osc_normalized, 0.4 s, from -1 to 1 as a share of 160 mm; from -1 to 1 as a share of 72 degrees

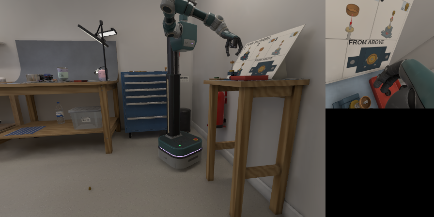R 585 -90 1021, 0 1 -100, 97 22 0, 35, tips 15 22 125, 24 72 125, 6 72 125, -10 40 63, -22 39 58. Base. Camera 1120 -1023 884, -79 57 -20, 59 81 -2

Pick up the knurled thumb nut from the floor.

[0.001, 0.001, -0.001, 0.003, 0.002, -0.585, 0.27, 0.000, 0.000, 0.000, 0.000, 0.000, 0.000, 0.000, 0.000, 0.000, 0.000, 0.004, 0.006, 0.004, -0.003, 0.007, 0.000, 0.000, 0.000]
